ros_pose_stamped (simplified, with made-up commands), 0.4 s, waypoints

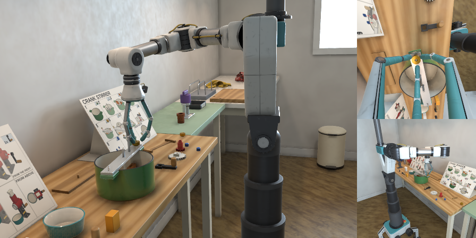R 461 -110 145, 0 0 -100, -73 69 1, 30, tips 0 -22 199, 18 9 199, -17 13 200. Base. Camera -14 1135 542, 24 -94 -24, -97 -23 -4
pose: {position: {x: 0.4610, y: -0.1096, z: 0.1446}, orientation: {x: 0.396, y: -0.918, z: -0.002, w: 0.001}}
gripper: {position: 0.0300}
thumb: {thumb_x: 0.0000, thumb_y: -0.0224, thumb_z: 0.1989}
index: {index_x: 0.0182, index_y: 0.0088, index_z: 0.1994}
middle: {middle_x: -0.0171, middle_y: 0.0133, middle_z: 0.1998}
base: {forward: 0.0000, left: 0.0000, turn_left: 0.000}

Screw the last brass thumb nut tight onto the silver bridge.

pose: {position: {x: 0.4610, y: -0.1100, z: 0.1464}, orientation: {x: 0.396, y: -0.918, z: -0.002, w: 0.002}}
gripper: {position: 0.0419}
thumb: {thumb_x: 0.0000, thumb_y: -0.0271, thumb_z: 0.1999}
index: {index_x: 0.0244, index_y: 0.0136, index_z: 0.1987}
middle: {middle_x: -0.0234, middle_y: 0.0137, middle_z: 0.1993}
base: {forward: 0.0000, left: 0.0001, turn_left: 0.000}
